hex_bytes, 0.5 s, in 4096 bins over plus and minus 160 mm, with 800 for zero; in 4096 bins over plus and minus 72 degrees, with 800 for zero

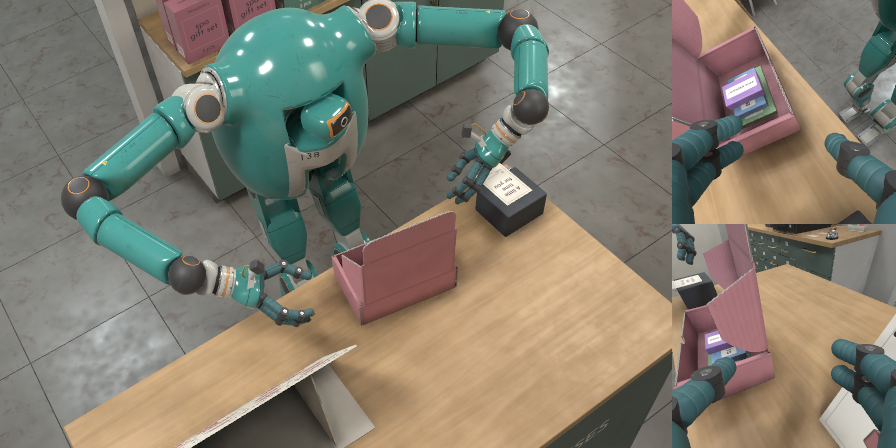R -161 1284 871, 92 40 3, 2 2 -100, 77, tips 0 -48 145, 12 46 147, -12 46 147. L 162 1287 1144, -66 72 -23, -1 29 96, 66, tips 0 42 146, 12 -41 147, -12 -41 147. Base. Camera 1459, -6 77 63, 100 8 0

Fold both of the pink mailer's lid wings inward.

80080080080080080064780080080080080080080080080056A4BB6C69F6951503791800800800800800800800800800800800800
